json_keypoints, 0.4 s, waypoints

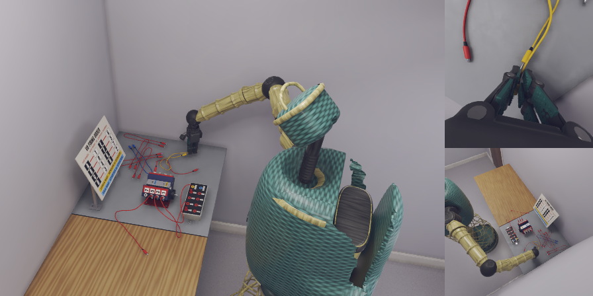R 698 -655 53, 1 1 -100, 66 -76 0, 9. Base. Camera 56 934 1534, 21 -73 -65, -94 -34 8
{"arm": {"points": [696.3, -656.0, 173.1, 688.0, -644.1, 53.1, 707.2, -666.3, 53.2]}, "base": [0.0, 0.0, 0.000]}

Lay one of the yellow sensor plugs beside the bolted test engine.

{"arm": {"points": [723.5, -617.8, 298.1, 718.8, -608.9, 178.1, 730.7, -625.0, 178.1]}}
